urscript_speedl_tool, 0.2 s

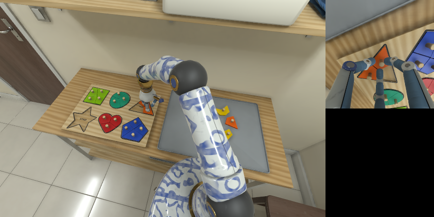R -80 705 507, 1 100 -1, -90 0 -44, 24, tips 0 -20 146, 17 10 146, -18 10 147. Base. Camera 1527, 0 82 57, 100 0 0

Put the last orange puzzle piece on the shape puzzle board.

speedl(in_tool([0.115, -0.163, -0.032, -0.01, -0.02, 0.18]), a=5)
rq_move(209)
set_thumb([0.000, -0.006, 0.001])
set_index([0.000, 0.000, 0.000])
set_middle([0.000, 0.000, 0.000])
set_base([0.000, 0.000, 0.00])
